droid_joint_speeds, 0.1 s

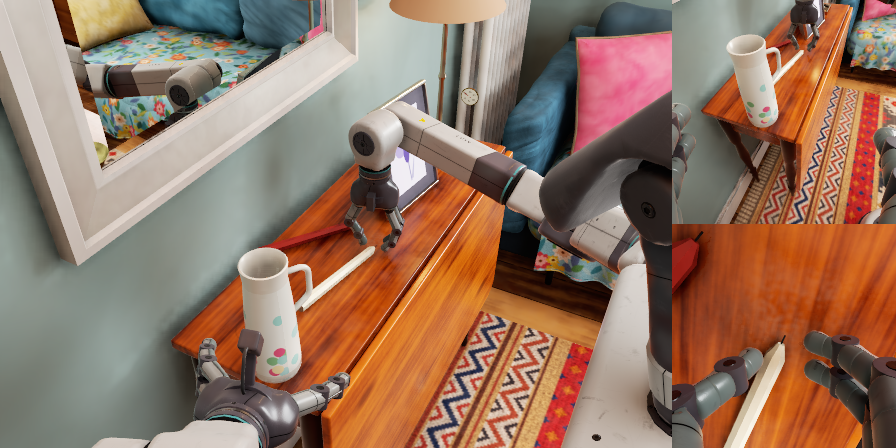R joints 56 52 -18 67 -128 102 -24, 639 -534 32, 0 0 -100, -96 -28 0, 29, tips 0 -24 146, 12 22 147, -12 22 147. L joints 62 48 -36 130 -101 59 -98, 486 3 281, 36 -80 -48, -93 -35 -11, 126, tips 0 75 145, 12 -74 147, -12 -74 147. Torso joints 132. Camera 184 349 809, 42 -68 -60, -86 -50 -3

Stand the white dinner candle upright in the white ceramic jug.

[0.09, -0.08, 0.09, 0.06, -0.11, 0.18, 1.01, 0.77, 0.000, 0.000, 0.000, 0.000, 0.000, 0.000, 0.000, 0.000, 0.000, 0.00, 0.00, 0.00, 0.00, 0.00, 0.00, 0.00, 0.00, 0.000, 0.000, 0.000, 0.000, 0.000, 0.000, 0.000, 0.000, 0.000, 0.000]
